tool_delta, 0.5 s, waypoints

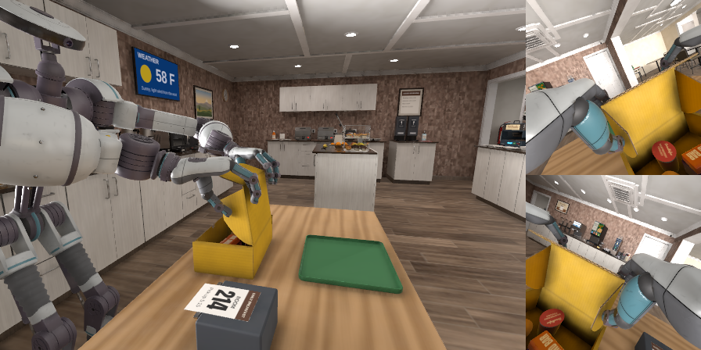R -59 185 617, 52 83 18, 85 -53 -3, 56, tips 23 21 153, 30 98 155, 6 97 154. L -4 186 824, 38 84 -39, -77 52 38, 57, tips 22 -20 153, 30 -97 154, 6 -97 155. Base. Camera 379, 0 19 98, 100 0 0

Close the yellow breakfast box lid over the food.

R503445511460493488501t500498500i500499499 L504556512540493512501t502500500i500500500m500500500 B500500500
